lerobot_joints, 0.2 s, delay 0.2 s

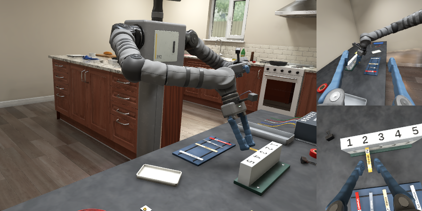R joints 70 31 -82 87 -155 82 35, 691 -143 65, 50 2 -87, 4 -100 0, 31. L joints 14 63 -23 128 135 -34 110, 447 114 279, 33 -94 -7, -90 -29 -32, 124. Camera 1065 -960 421, -70 67 -26, 68 73 5
{"right_j1.pos": 70.5, "right_j2.pos": 30.9, "right_j3.pos": -82.2, "right_j4.pos": 86.6, "right_j5.pos": -155.3, "right_j6.pos": 82.2, "right_j7.pos": 34.6, "right_grip.pos": 25, "left_j1.pos": 13.8, "left_j2.pos": 62.6, "left_j3.pos": -23.1, "left_j4.pos": 128.4, "left_j5.pos": 134.9, "left_j6.pos": -34.3, "left_j7.pos": 110.0, "left_grip.pos": 100}

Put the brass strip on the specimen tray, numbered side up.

{"right_j1.pos": 70.9, "right_j2.pos": 30.8, "right_j3.pos": -83.0, "right_j4.pos": 86.3, "right_j5.pos": -154.7, "right_j6.pos": 81.4, "right_j7.pos": 35.1, "right_grip.pos": 0, "left_j1.pos": 13.8, "left_j2.pos": 62.6, "left_j3.pos": -23.0, "left_j4.pos": 128.4, "left_j5.pos": 134.9, "left_j6.pos": -34.3, "left_j7.pos": 110.0, "left_grip.pos": 100}
